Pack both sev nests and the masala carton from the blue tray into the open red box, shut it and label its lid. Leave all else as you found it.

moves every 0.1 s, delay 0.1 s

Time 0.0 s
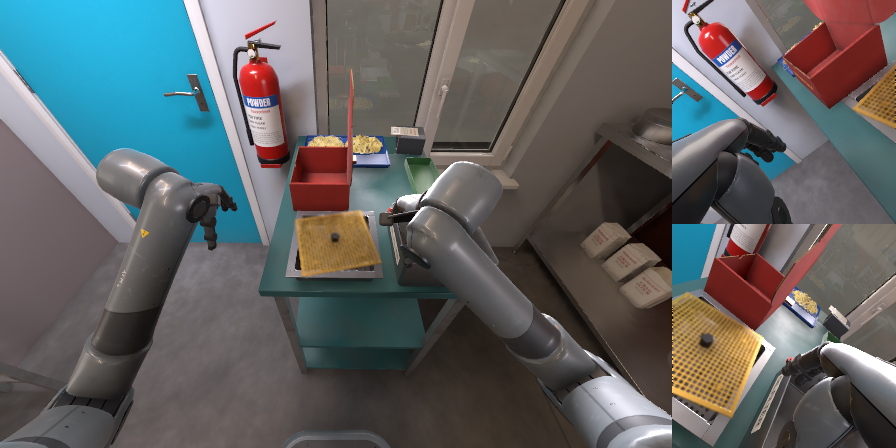C545 R537598339500600501500499600096t517487622i529606624m506607625r482607621e593607272 L437600350500600500500500400096t517513622i529394623m506393625r482393621e412612264 E500545

hold
R500499500 L500499500
R500495500e500495500 L500495500e500495500
R500490500e500490500 L500490500e500490500
R500486500e500485499 L500486500e500486499
R500482499e500482499 L500482499e500482499
R500478500e500479500 L500478499e500479500
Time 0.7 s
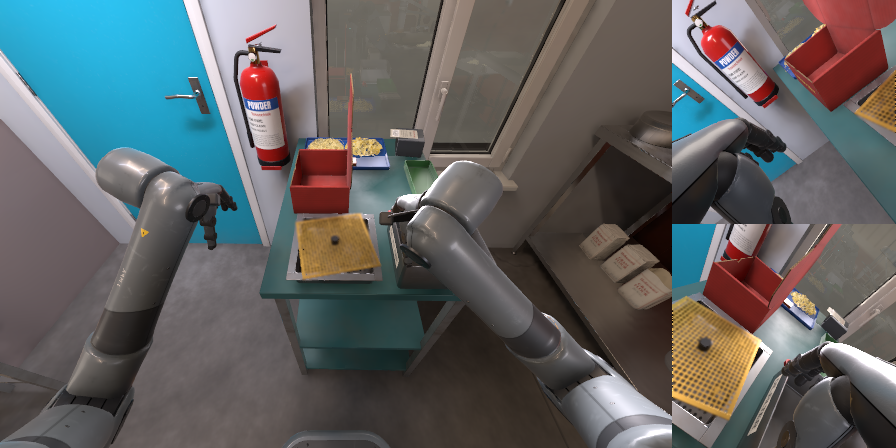C545 R537598339500600501500499600096t517487622i529606624m506607625r482607621e593606272 L437600350500600500500500400096t517513622i529394623m506393625r482393621e412611265 E500545

R500475500e499477503 L500475500e500477503
R500474500e499478503 L500474500e500477504
R500475500e499478502 L500476500e500478502
R500478500e500479500 L500478500e500478500
R500479500e500479499 L500479500e500479500
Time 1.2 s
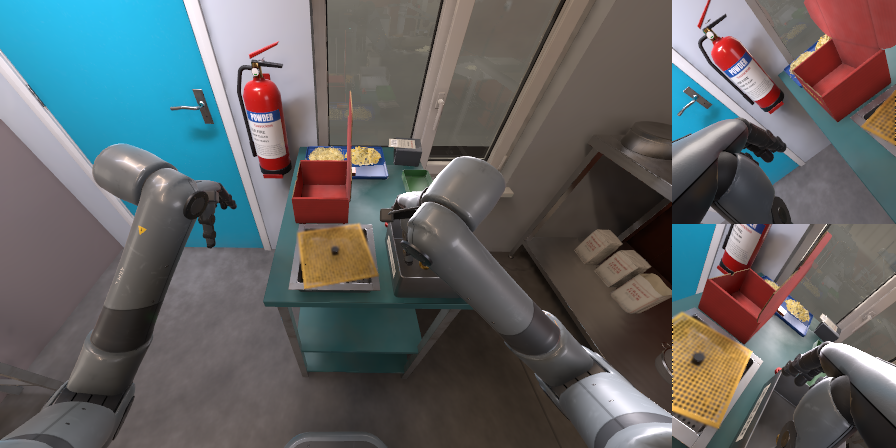C545 R537596339500600501500499600096t517487622i529606624m506607625r482607621e592606273 L437599350500600500500500400096t517513622i529394623m506393625r482393621e412611266 E500545

R500479499e500479500 L500479500e500479500
R500480500e501479499 L500480500e500480500
R500480500e500479500 L500479500e500479500
R500480500e500480499 L500480500e500479499
R500479500e500479500 L500479500e500479500
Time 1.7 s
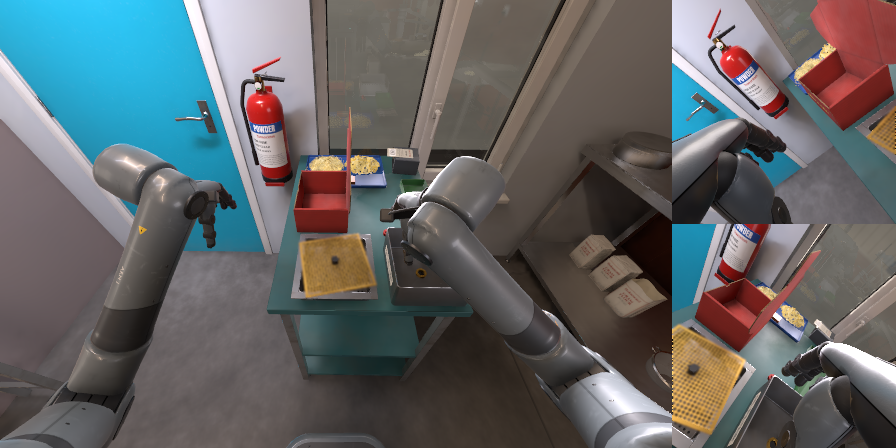C545 R537596339500600501500499600096t517487622i529606624m506607625r482607621e592606273 L437599350500600500500500400096t517513622i529394623m506393625r482393621e412611265 E500545

R500480500e501479499 L500480499e500480499
R500479500e500479500 L500479500e500479500
R500478499e500479500 L500478500e500479501
R500479500e500480500 L500479500e500479500
R500480500e500480499 L500480500e500480499
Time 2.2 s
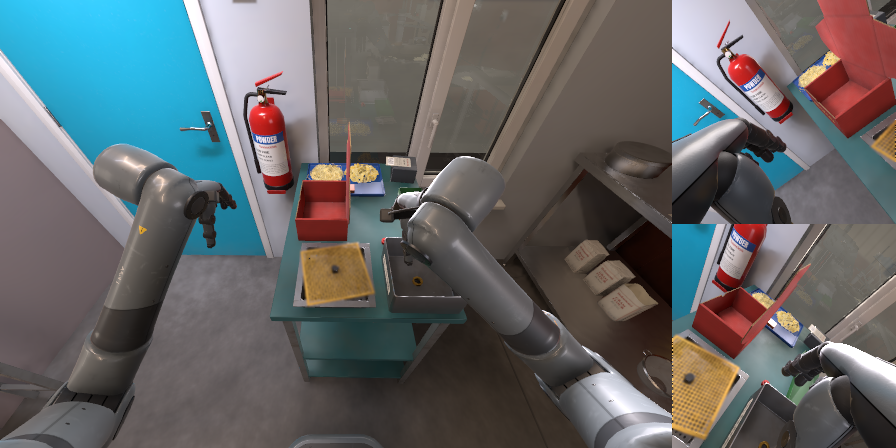C545 R537596338500600501500499600096t517487622i529606624m506607625r482607621e593606273 L437599350500600500500500400096t517513622i529394623m506393625r482393621e412611266 E500545

R500480500e500479499 L500480500e500479499
R500478500e500478500 L500478500e500478500
R500478500e500478500 L500478499e500478500
R500478500e500478500 L500478499e500478500
R500478499e500479500 L500478500e500478500
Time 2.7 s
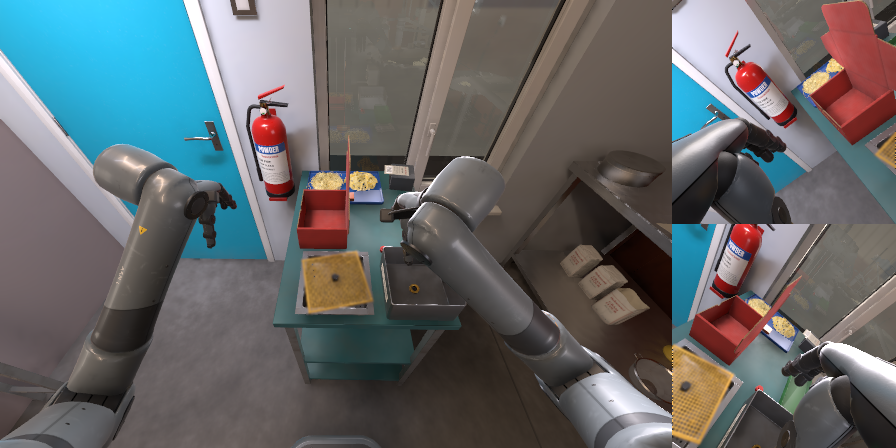C545 R537596339500600501500499600096t517487622i529606624m506607625r482607621e592606273 L437599350500600500500500400096t517513622i529394623m506393625r482393621e412611265 E500545

R500479499e500479500 L500479500e500479500
R500480500e501480499 L500480500e500480500
R500483500e501480498 L500483500e500481498
R500487500e502482496 L500487500e500483496
R500492500e501489497 L500492500e500489497
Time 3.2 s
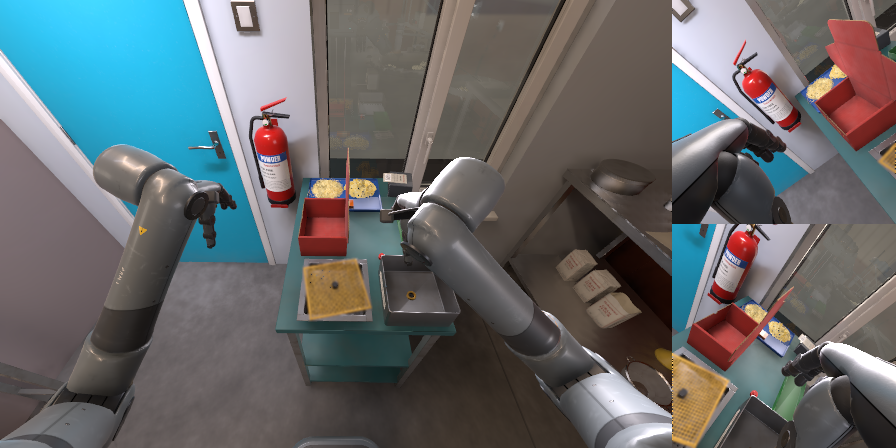C545 R537597338500600501500499600096t517487622i529606624m506607625r482607621e593606272 L437600350500600500500500400096t517513622i529394623m506393625r482393621e412611265 E500545

R501496500e500496499 L500496500e500495499
hold
hold
L500499500
hold
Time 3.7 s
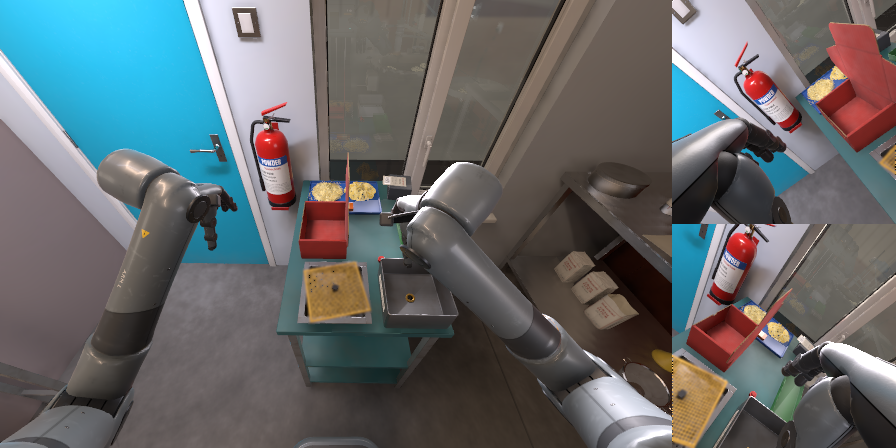C545 R537598338500600501500499600096t517487622i529606624m506607625r482607621e593608271 L437601350500600500500500400096t517513622i529394623m506393625r482393621e412612264 E500545

L501498498
L509491491
L518482482
L523477478
L524477478
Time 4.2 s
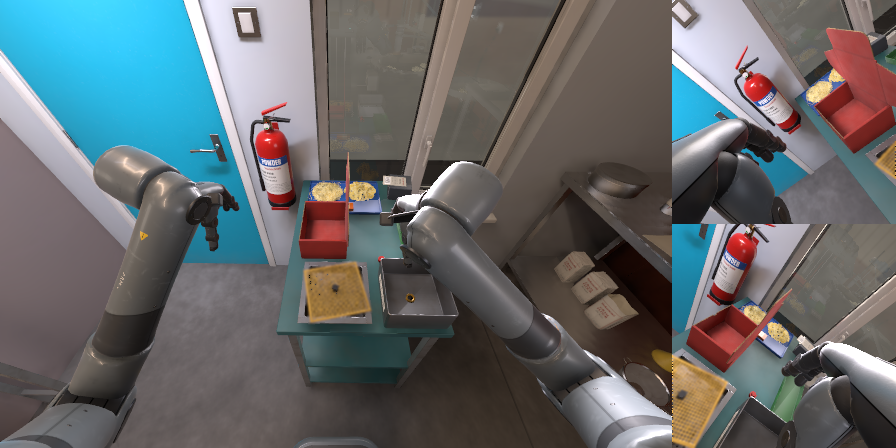C545 R537598338500600501500499600096t517487622i529606623m506607625r482607621e593608271 L442596345500600500500500400096t517513622i529394623m506393625r482393621e414612266 E500545

L515485485
L505494495
hold
hold
hold
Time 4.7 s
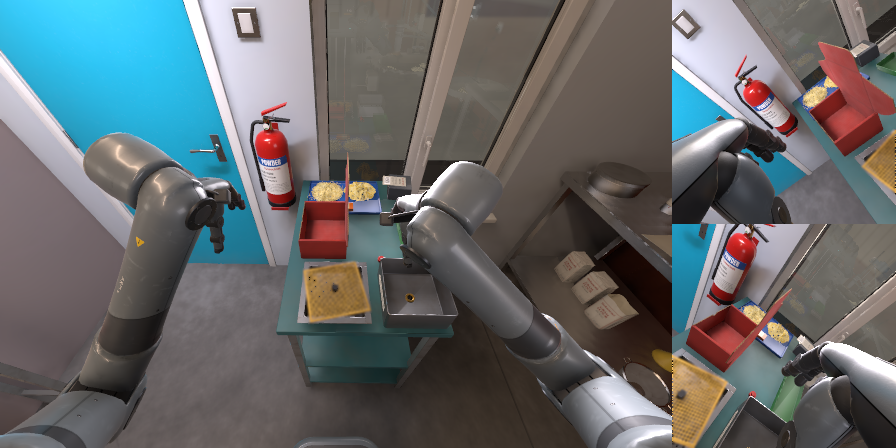C545 R537598339500600501500499600096t517487622i529606623m506607625r482607621e593608271 L447590340500600500500500400096t517513622i529394623m506393625r482393621e415612269 E500545

hold
L501499499
hold
hold
R499500500 L500500500
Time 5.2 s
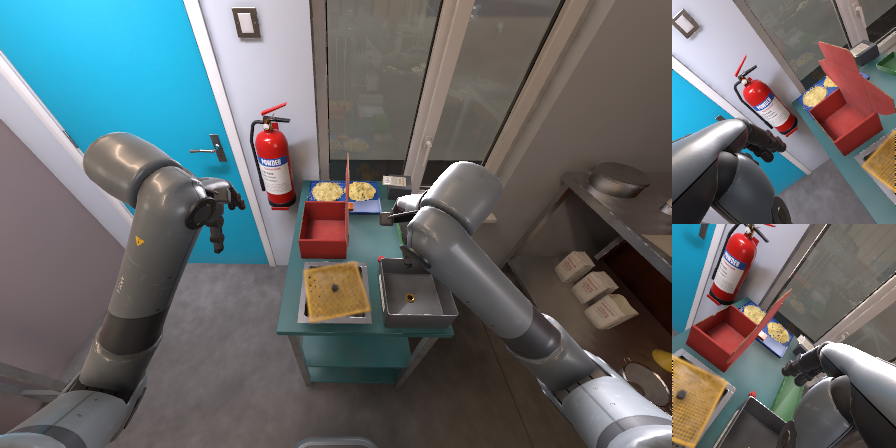C545 R537598339500600501500499600096t517487622i529606623m506607625r482607621e593608271 L447590340500600500500500400096t517513622i529394623m506393625r482393621e415612269 E500545

hold
hold
B500500501
B500500506
B500500515
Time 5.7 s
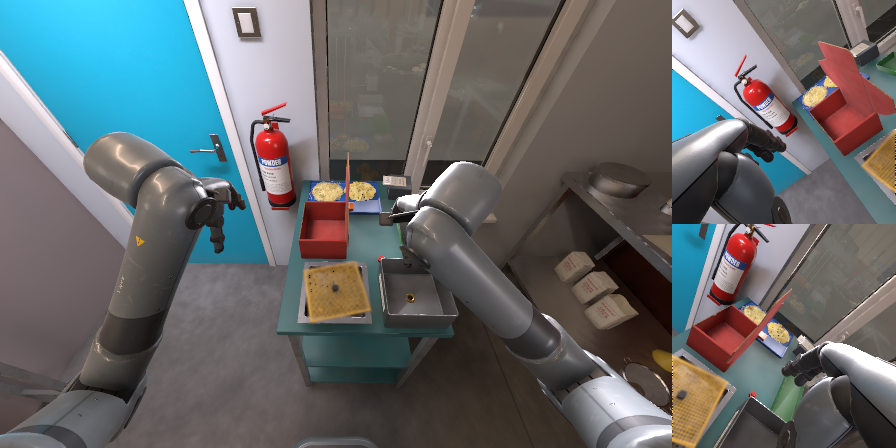C545 R537598339500600501500499600096t517487622i529606623m506607625r482607621e593608271 L447590340500600500500500400096t517513622i529394623m506393625r482393621e415612269 E500545

B500500524
B500500532
R498499500 L498500499 B500500539
L498500499 B500500546
R499500500 B500500552
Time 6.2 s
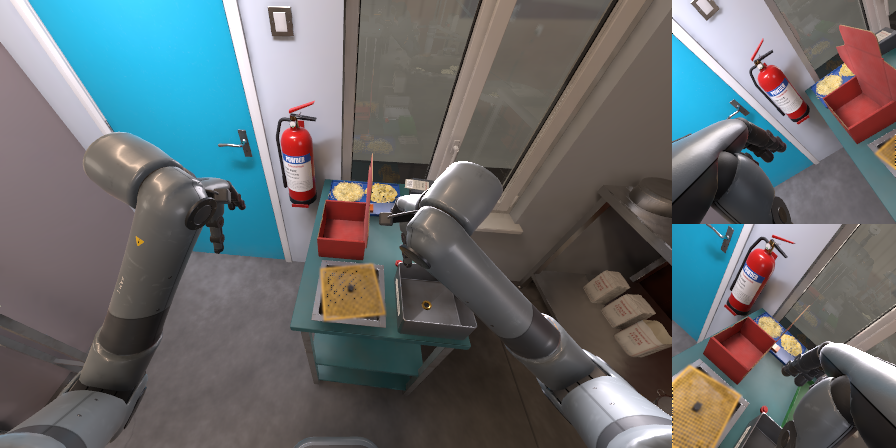C545 R537598339500600501500499600096t517487622i529606623m506607625r482607621e593608272 L447590340500600500500500400096t517513622i529394623m506393625r482393621e415612269 E500545

B500500557
B500500563
B500500569
L499500499 B500500573
B500500577
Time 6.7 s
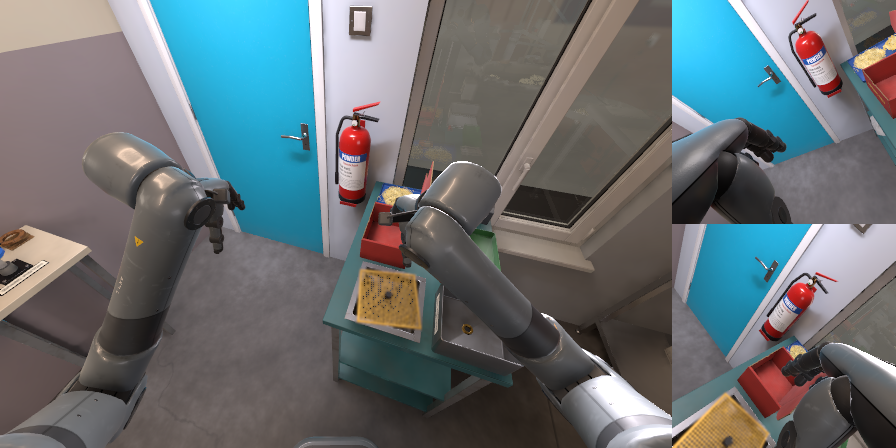C545 R536598339500600501500499600096t517487622i529606623m506607625r482607621e593608272 L447590340500600500500500400096t517513622i529394623m506393625r482393621e415612269 E500545

R499499499 B500500580
B500500583
B500500584
R499500500 B500500585
B500500584
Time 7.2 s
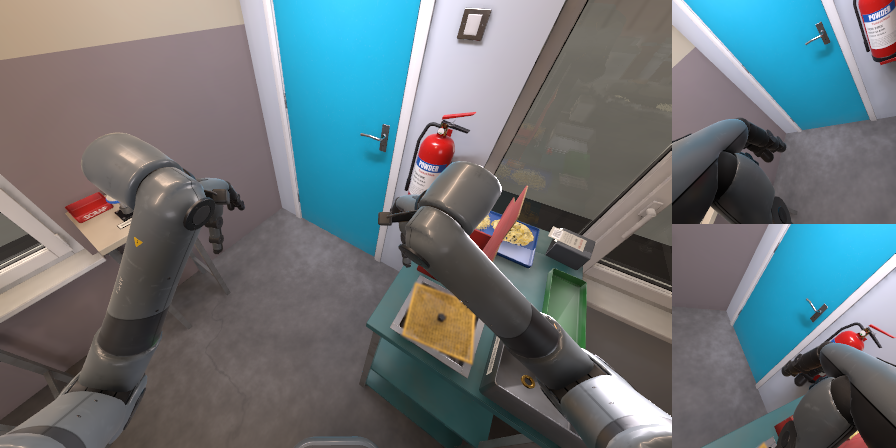C545 R536598339500600501500499600096t517487622i529606623m506607625r482607621e593607272 L447590340500600500500500400096t517513622i529394623m506393625r482393621e415612269 E500545

B500500584
B500500582
B500500580
R501500499 B500500576
B500500572
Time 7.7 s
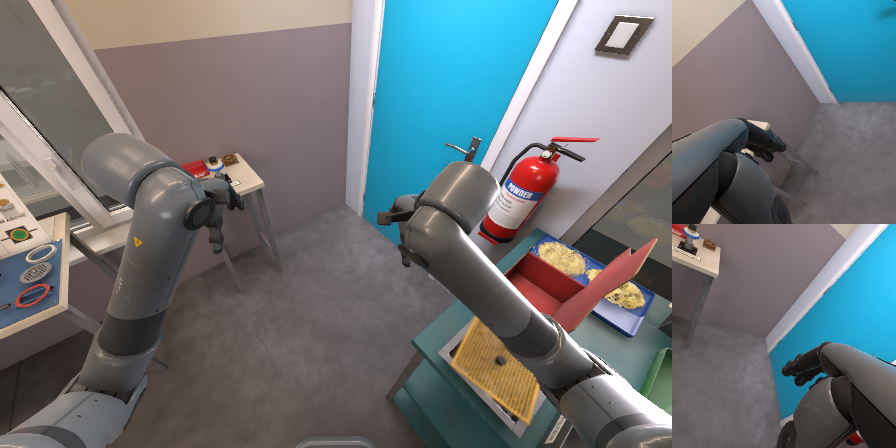C545 R536598339500600501500499600096t517487622i529606623m506607625r482607621e593607272 L447590340500600500500500400096t517513622i529394623m506393625r482393621e415612269 E500545

B500500567
B500500562
B500500556
B500500550
B500500542
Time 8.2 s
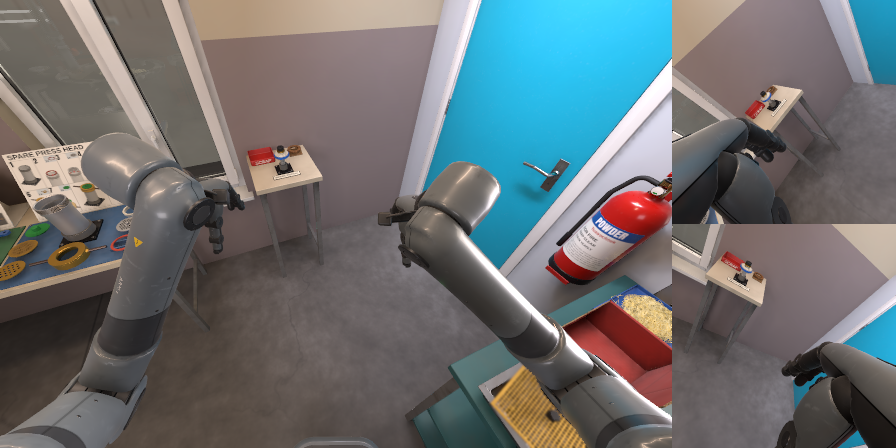C545 R536598339500600501500499600096t517487622i529606623m506607625r482607621e593608272 L447590340500600500500500400096t517513622i529394623m506393625r482393621e415612269 E500545

L501500500 B500500535
R502500499 B500500528
B500500520
L501499500 B500500512
L502499501
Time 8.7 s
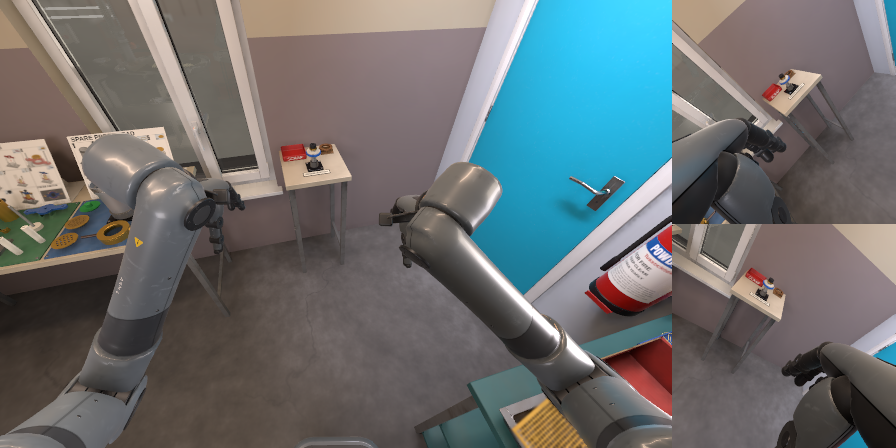C545 R537598338500600501500499600096t517487622i529606623m506607625r482607621e593608272 L447590340500600500500500400096t517513622i529394623m506393625r482393621e415612269 E500545

B504500500
R501500500 B511500499
R501500502 B518500499
B524500499
B531500498
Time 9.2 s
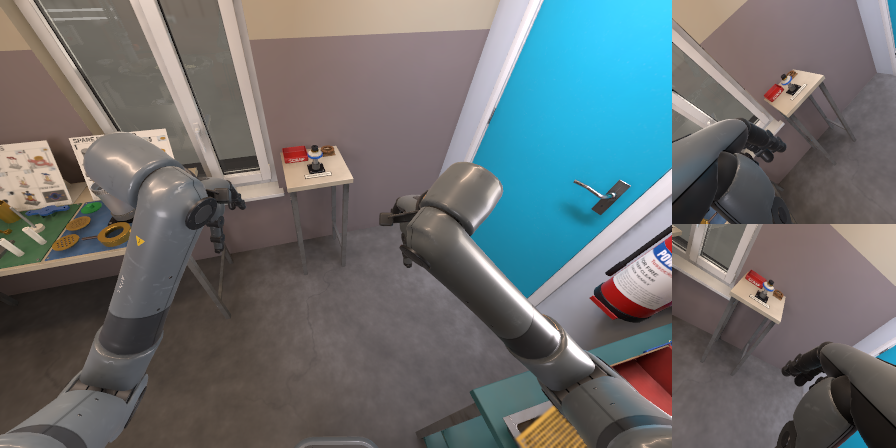C545 R537598339500600501500499600096t517487622i529606623m506607625r482607621e593608272 L447590340500600500500500400096t517513622i529394623m506393625r482393621e415612270 E500545

B538500498
B544500498
B549500498
B554500498
B558500498
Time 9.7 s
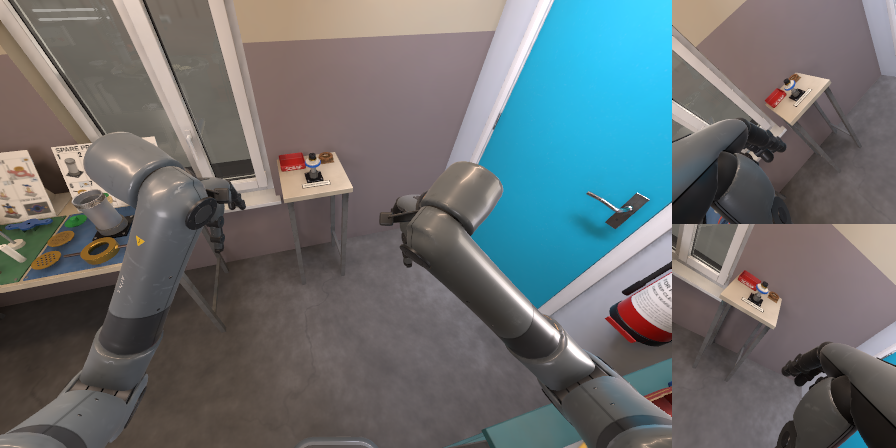C545 R537598339500600501500499600096t517487622i529606623m506607625r482607621e593608272 L447590340500600500500500400096t517513622i529394623m506393625r482393621e415612270 E500545

B562500498
B565500498
B567500497
B569500497
L500500500 B570500497
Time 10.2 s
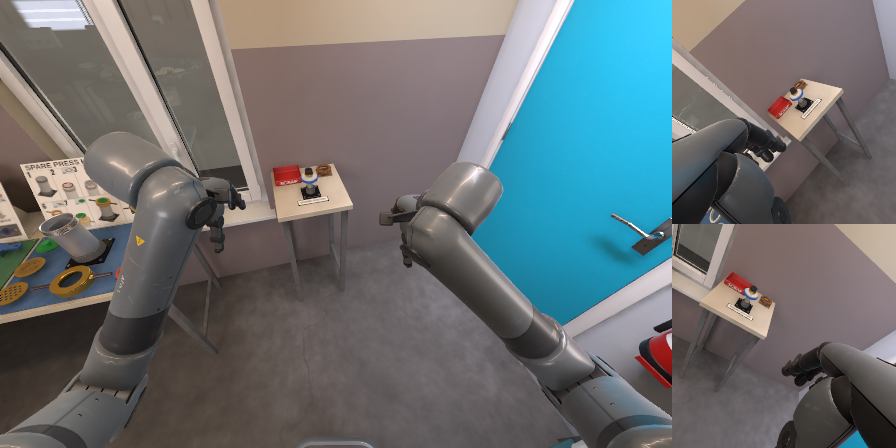C545 R537598339500600501500499600096t517487622i529606623m506607625r482607621e593608272 L447590340500600500500500400096t517513622i529394623m506393625r482393621e415612270 E500545

B570500498
B569500498
B568500498
B567500497
B564500497
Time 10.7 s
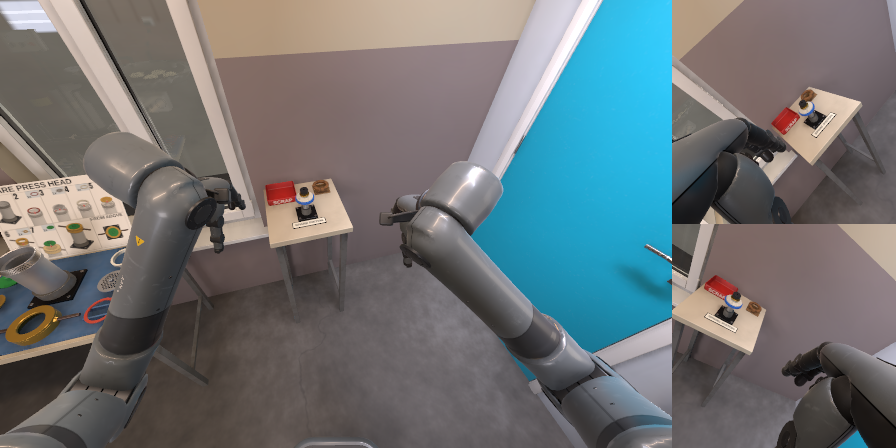C545 R537598339500600501500499600096t517487622i529606623m506607625r482607621e593608271 L447590340500600500500500400096t517513622i529394623m506393625r482393621e415612269 E500545

B560500498
B556500498
B552500498
B546500498
B540500499
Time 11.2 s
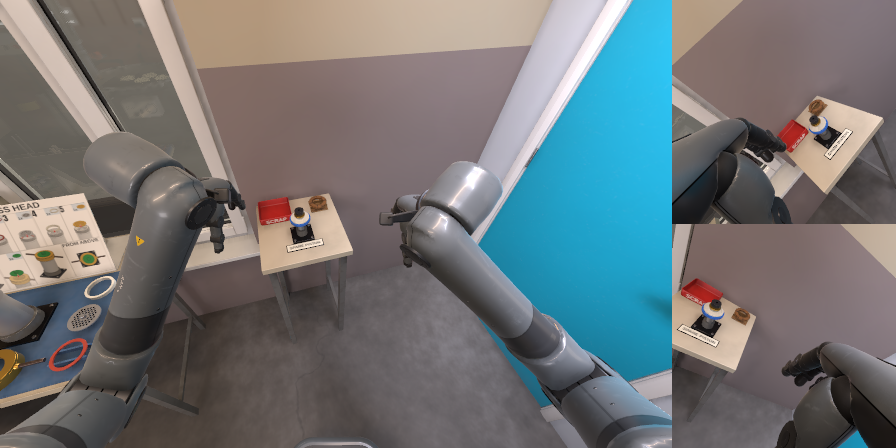C545 R537598338500600500500500600096t517487622i529606623m506607625r482607621e593607271 L447590340500600500500500400096t517513622i529394623m506393625r482393621e415611269 E500545

B534500499
B528500499
B522500499
B515500500
B507500500
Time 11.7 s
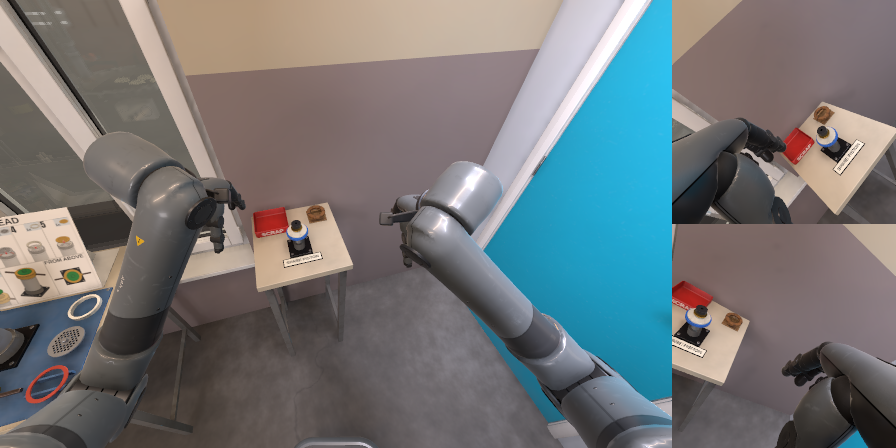C545 R537598338500600500500500600096t517487622i529606623m506607625r482607621e593607271 L447590340500600500500500400096t517513622i529394623m506393625r482393621e415611269 E500545

B502500500
B501500497
B503500493
B505500488
B506500484
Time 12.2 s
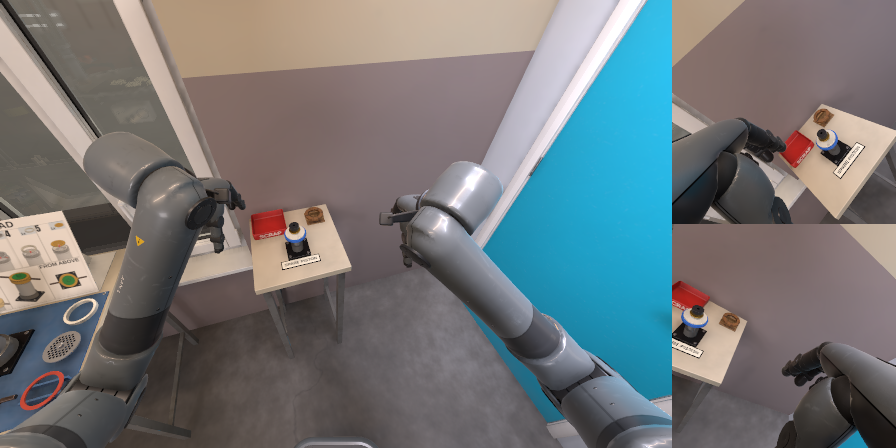C545 R537598339500600501500499600096t517487622i529606623m506607625r482607621e593608273 L447590340500600500500500400096t517513622i529394623m506393625r482393621e415612270 E500545

B508500480
B510499476
B511499472
R501500499 L501500500 B512499469
B514499467
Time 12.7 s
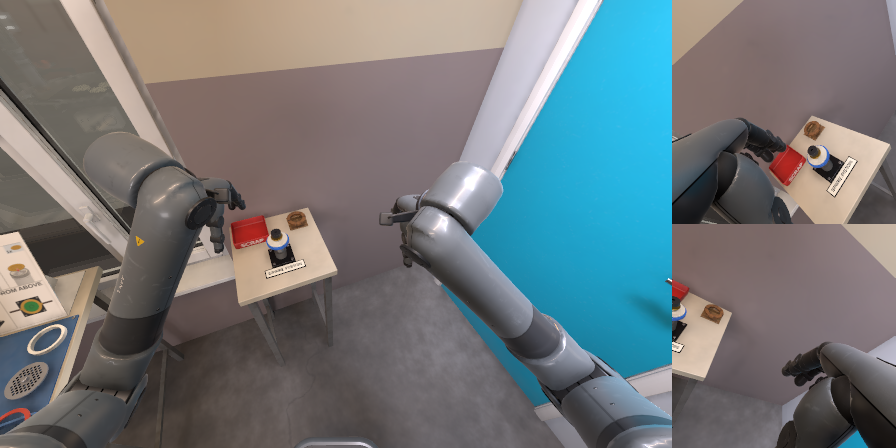C545 R537598339500600501500499600096t517487622i529606623m506607625r482607621e593608272 L447590340500600500500500400096t517513622i529394623m506393625r482393621e415612270 E500545

L501500501 B515499463
B517499459
B518499455
R501500500 B520499452
B521499449
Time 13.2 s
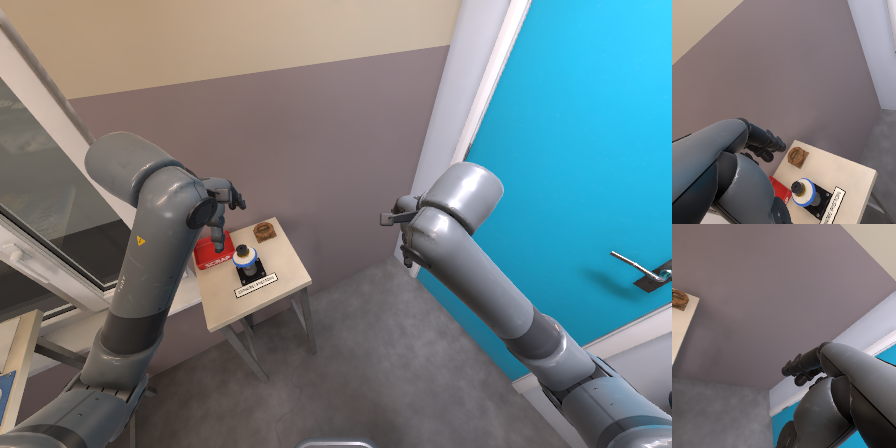C545 R537598338500600501500499600096t517487622i529606623m506607625r482607621e593608271 L448590340500600500500500400096t517513622i529394623m506393625r482393621e416611270 E500545

B522499446
B523498443
R501500500 L501500500 B525498440
B526498438
B527498437
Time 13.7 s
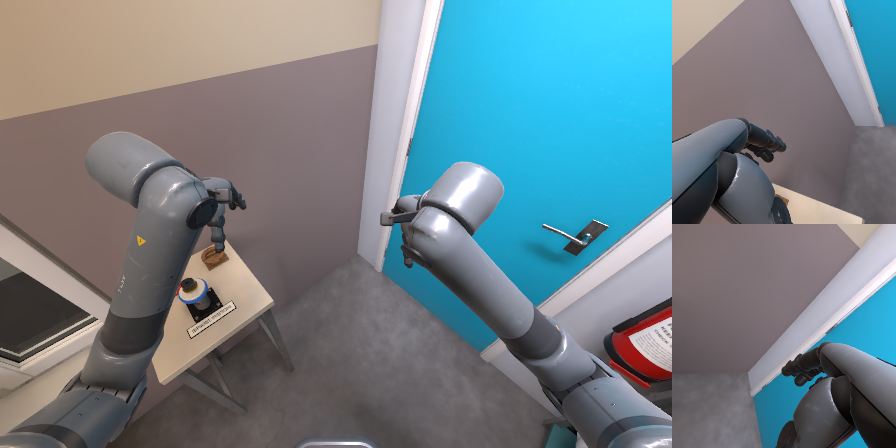C545 R537598338500600501500499600096t517487622i529606623m506607625r482607621e593608271 L448590340500600500500500400096t517513622i529394623m506393625r482393621e416612270 E500545

B528498433
B528498430
B529498428
B531497426
B532497423
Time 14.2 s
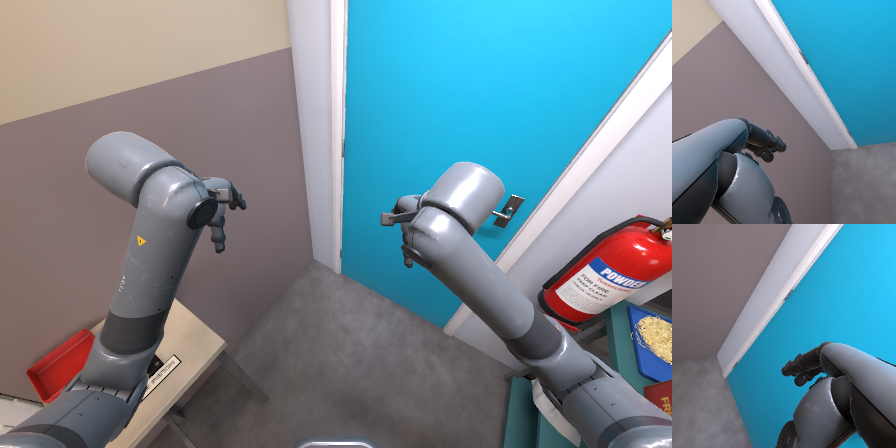C545 R537598338500600501500499600096t517487622i529606623m506607625r482607621e593608271 L448590340500600500500500400096t517513622i529394623m506393625r482393621e416612270 E500545

B532497422
B532497422
B533497420
L501499499 B534497418
B534497417
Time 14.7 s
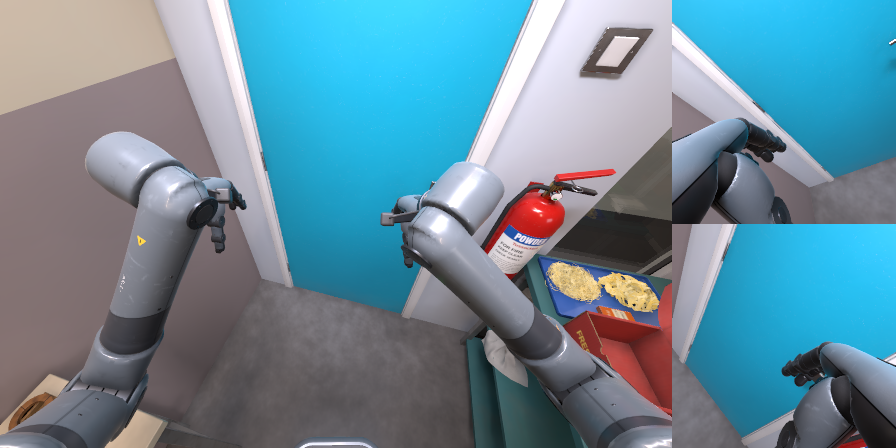C545 R537598338500600501500499600096t517487622i529606623m506607625r482607621e593608271 L448590340500600500500500400096t517513622i529394623m506393625r482393621e416611270 E500545

B534496415
B535496414
R502500499 B535496415
B535496416
B535496415
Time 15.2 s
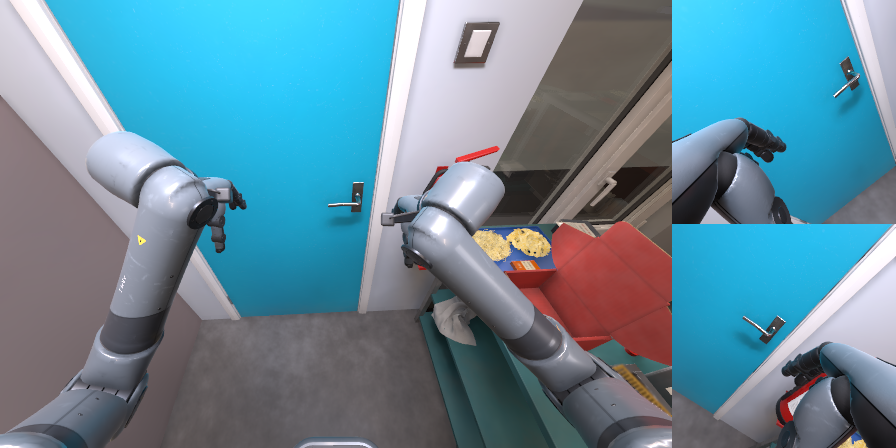C545 R537598338500600501500499600096t517487622i529606623m506607625r482607621e593608271 L448590340500600500500500400096t517513622i529394623m506393625r482393621e416611269 E500545

B536496415
B535496415
B535496416
B535496417
B535496418
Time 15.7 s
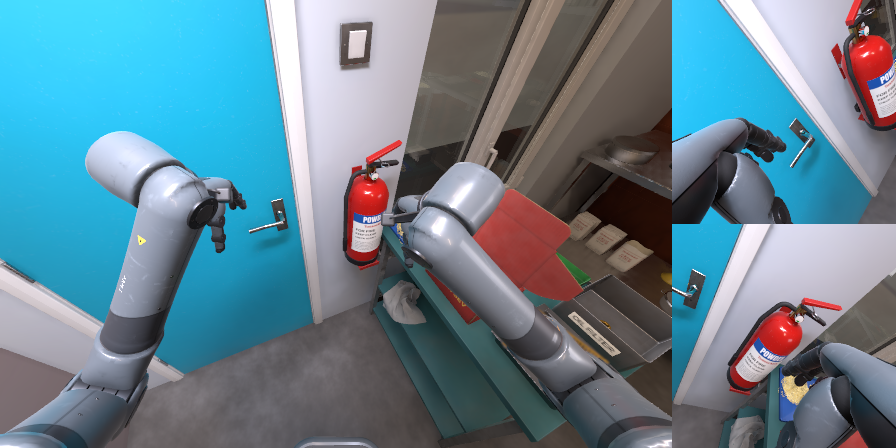C545 R537598338500600501500499600096t517487622i529606623m506607625r482607621e593608271 L448590340500600500500500400096t517513622i529394623m506393625r482393621e416611269 E500545

B534496419
B534497421
B533497423
B533497423
B533497424
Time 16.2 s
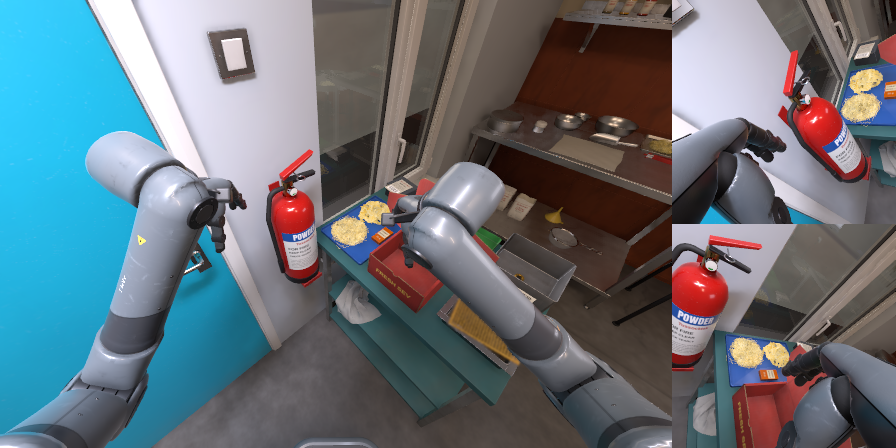C545 R537598338500600501500499600096t517487622i529606623m506607625r482607621e594608271 L448590340500600500500500400096t517513622i529394623m506393625r482393621e416611270 E500545

B532497426
B531497428
B530497430
R500499499 B529497433
B528498435
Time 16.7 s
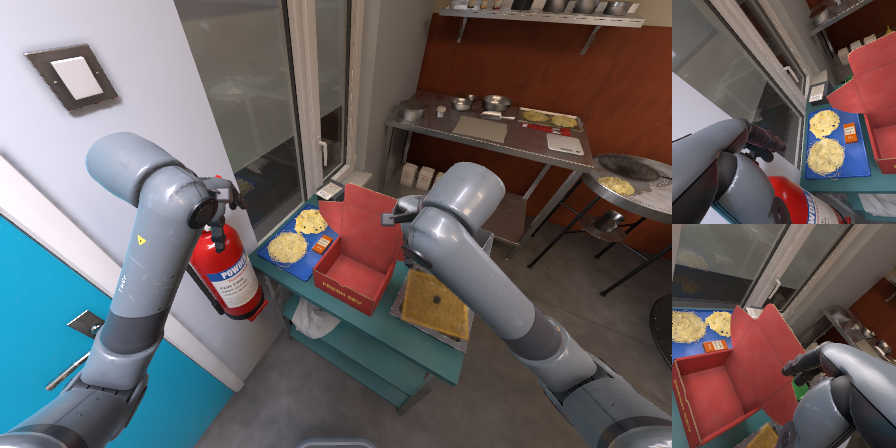C545 R537598338500600501500499600096t517487622i529606623m506607625r482607621e593608271 L448590340500600500500500400096t517513622i529394623m506393625r482393621e416611269 E500545

B528498438
L500500499 B527498440
B526498441
B524498445
B523498447
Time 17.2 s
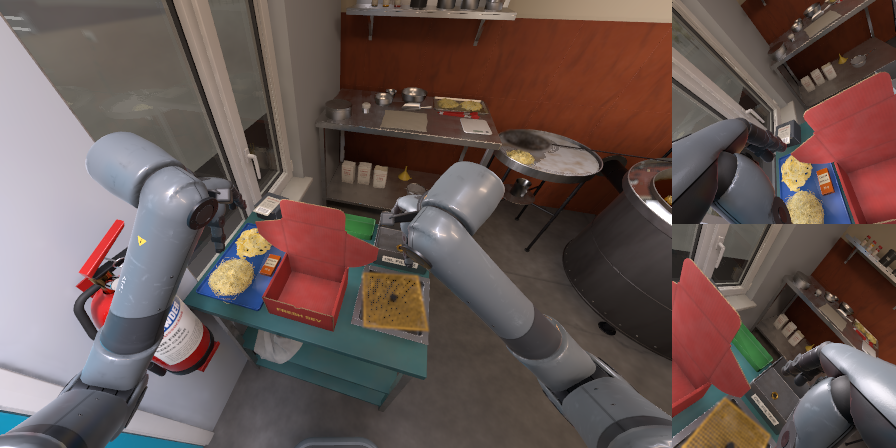C545 R537598338500600501500499600096t517487622i529606623m506607625r482607621e593608271 L448590340500600500500500400096t517513622i529394623m506393625r482393621e415611269 E500545

B522499450
B521499453
B520499455
R499500500 B519499456
B518499460
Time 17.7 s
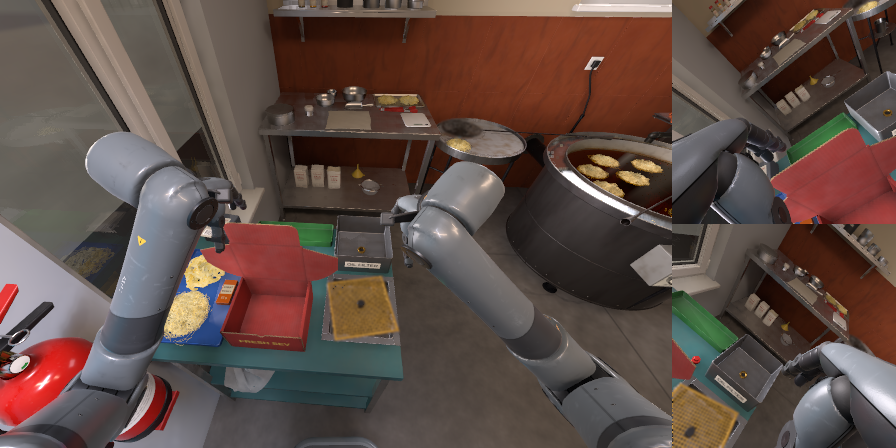C545 R537598338500600501500499600096t517487622i529606623m506607625r482607621e593608271 L448590340500600500500500400096t517513622i529394623m506393625r482393621e416611269 E500545

B516499463
L499499499 B515499466
B513499469
B512499472
B510499475
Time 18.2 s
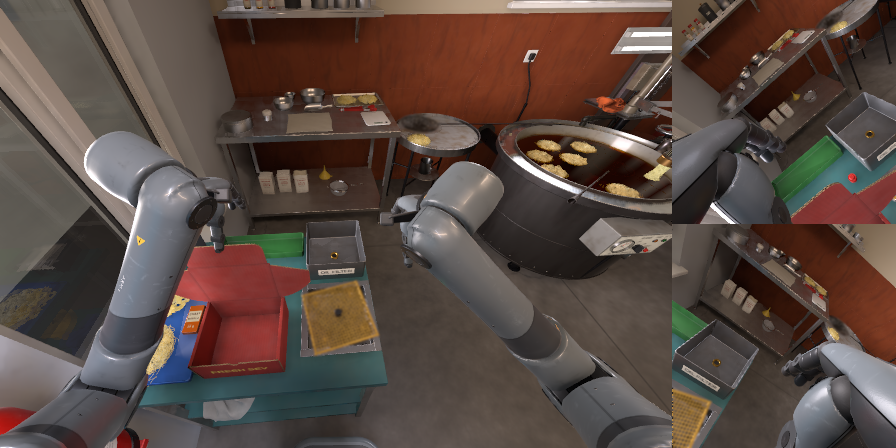C545 R537598338500600501500499600096t517487622i529606623m506607625r482607621e593608271 L447590340500600500500500400096t517513622i529394623m506393625r482393621e415611269 E500545

L500500499 B509499478
B507500481
B506500484
R499500499 L499500499 B504500488
B503500491
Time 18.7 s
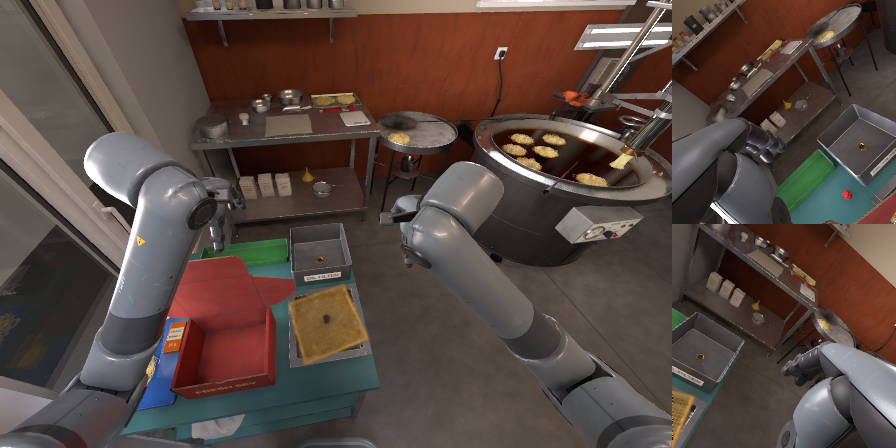C545 R537598338500600501500499600096t517487622i529606623m506607625r482607621e593608271 L447590340500600500500500400096t517513622i529394623m506393625r482393621e415612269 E500545

hold
hold
hold
B500500500 E504502
E523510
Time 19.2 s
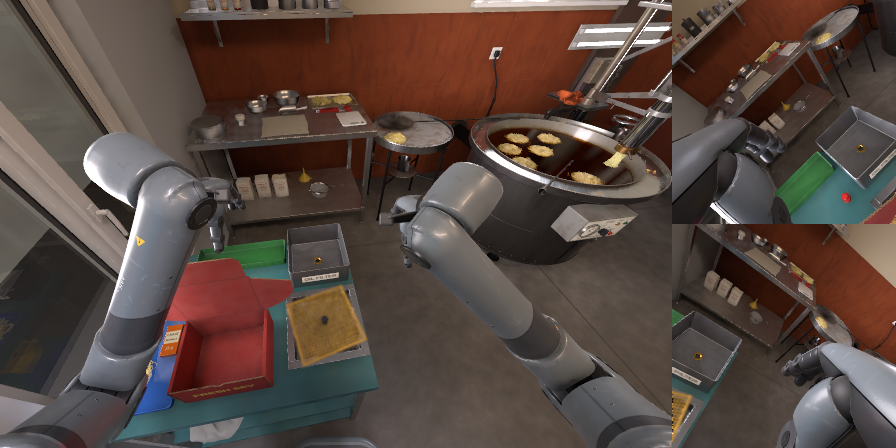C545 R537598338500600501500499600096t517487622i529606623m506607625r482607621e593608271 L448590340500600500500500400096t517513622i529394623m506393625r482393621e415612270 E500545

E552522
E575533
E581535
E562527
hold
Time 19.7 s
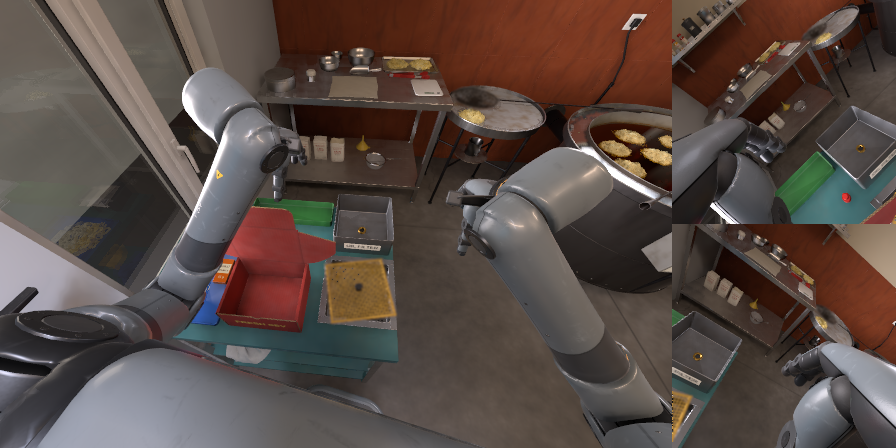C554 R570596323500600501533499594096t517487622i529606623m506607625r482607621e601605241 L486588354500600500467500406096t517513622i529394623m506393625r482393621e433609297 E519554

hold
hold
hold
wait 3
L499501500
L494503502499500499500
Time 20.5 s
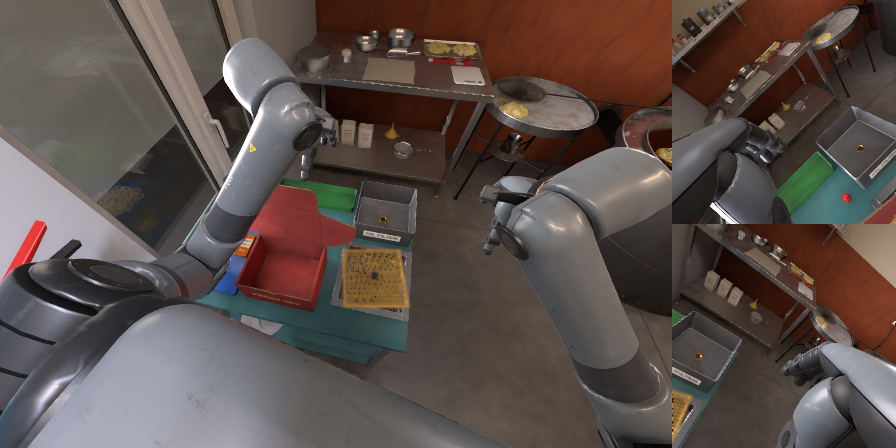C555 R575595319500600501538499593096t517487622i529606623m506607625r482607621e601605236 L492587355500600500462500407096t517513622i529394623m506393625r482393621e436609301 E522555

L484508506498500499500
L473514508497500498500
L461520510496500497500e488511474
L450525510496500496500e487513468
L439528507497498497500e483512462
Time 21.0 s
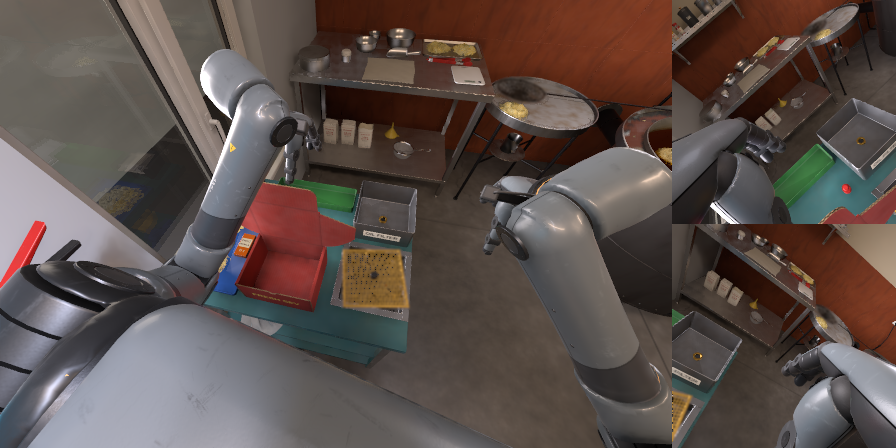C555 R575595319500600501538499593096t517487622i529606623m506607625r482607621e601605236 L479595358504600494462496408096t517513622i529394623m506393625r482393621e430613290 E522555

L430530503499497498500e480510457
L422530497500496498500
L417528490501494500500
L416524484502494502500
L420519479503494503500e484497456
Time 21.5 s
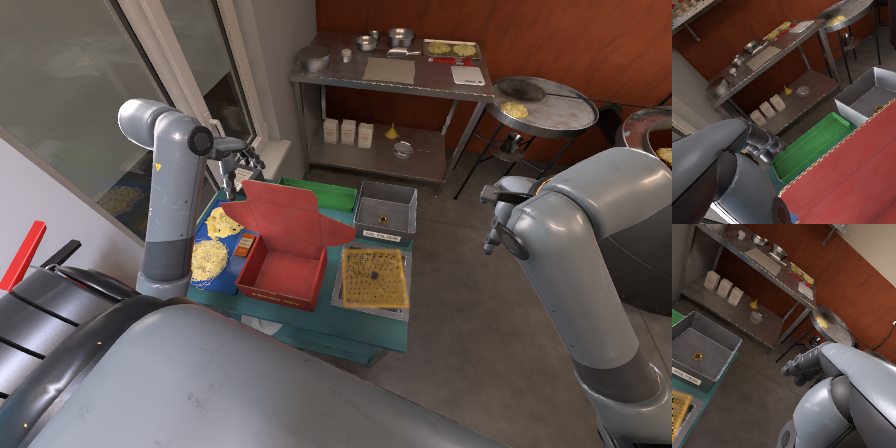C555 R575595319500600501538499593096t517487622i529606623m506607625r482607621e601605236 L439610357508600494469497405096t517513622i529394623m506393625r482393621e421616266 E522555

L428513477503494504500e486494460
L440508477503494505500e489494467
L455504481502496505500e493495475
L471502487501497504500e495496484
L487501494
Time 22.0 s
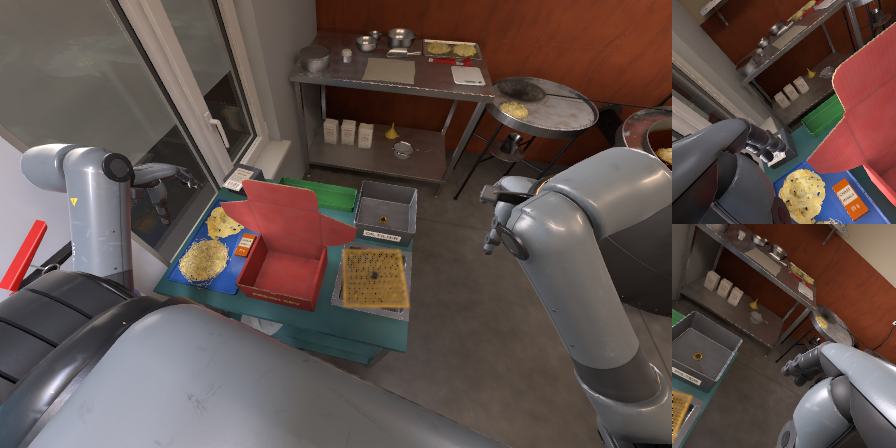C555 R575595319500600501538499593096t517487622i529606623m506607625r482607621e602605236 L406615347501600500477500403096t517513622i529394623m506393625r482393621e415614250 E522555

hold
hold
hold
hold
R499499501501499500500
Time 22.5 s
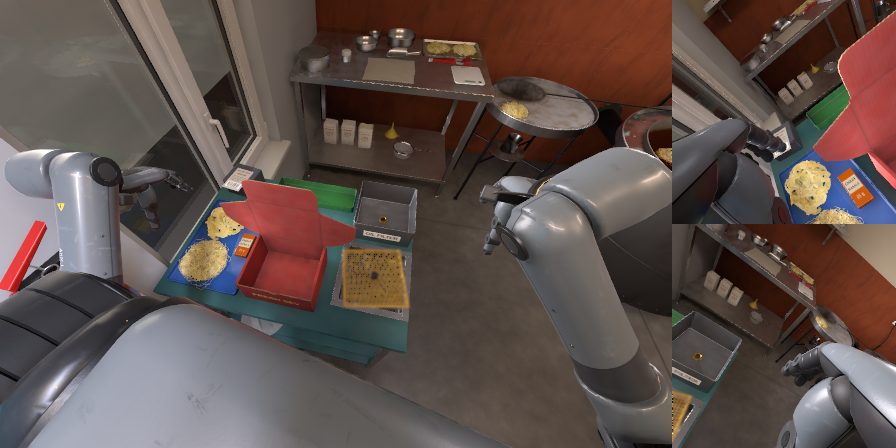C555 R575595319500600501538499593096t517487622i529606623m506607625r482607621e601605236 L404616346500600500478500402096t517513622i529394623m506393625r482393621e415613250 E522555

R497498508503497499500e505496501
R493497519507494498500e511489503 L500500500
R489495529510490497500e516483505
R485494534513487497500e520478505
R484495535514486498500e522475503
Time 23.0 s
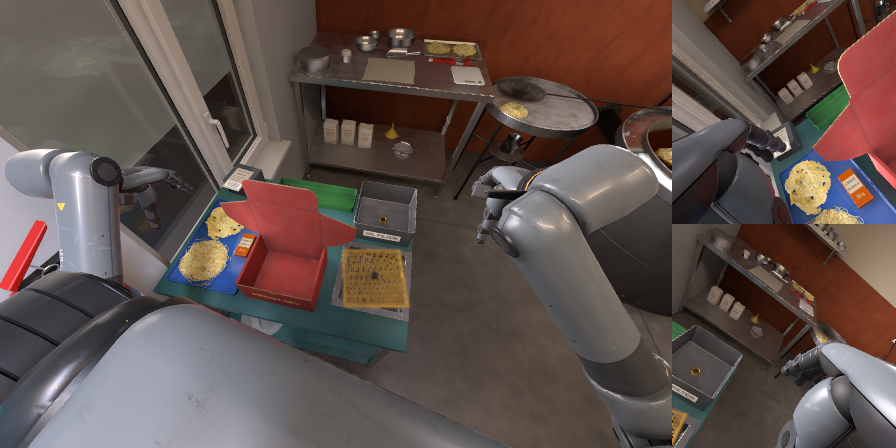C555 R571593329503599512527487596096t517487622i529606623m506607625r482607621e608598238 L404616346500600500478500402096t517513622i529394623m506393625r482393621e415613250 E522555

R485495533513485498500e521473502
R487496527512486499500e518474500
R491498520510489500500e514479498
R495499512506492500500e510486498
R497499506503496500500e505493499
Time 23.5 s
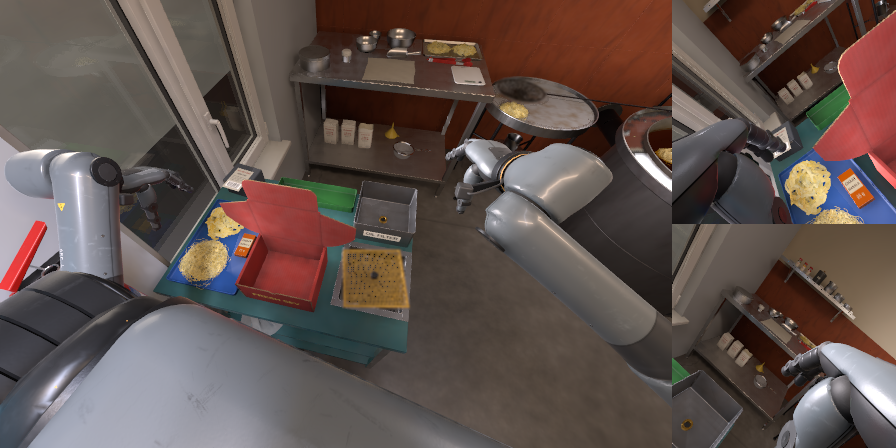C555 R564591344502595532503468595096t517487622i529606623m506607625r482607621e616586239 L404616346500600500478500402096t517513622i529394623m506393625r482393621e415613250 E522555

hold
hold
hold
Le507505504
Le519512514
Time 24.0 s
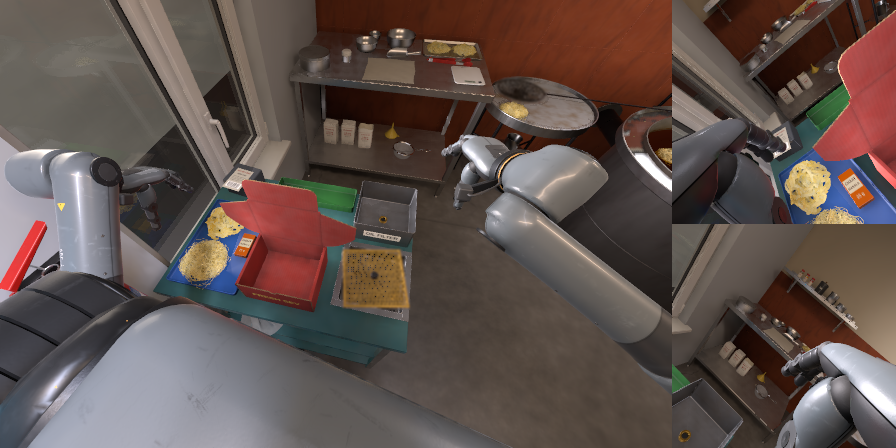C555 R564591345501594534501466594096t517487622i529606623m506607625r482607621e617585239 L404616346500600500478500402096t517513622i529394623m506393625r482393621e416614250 E522555

Le527515521
Le529514523
Le530512525
Le523508520
L500500499
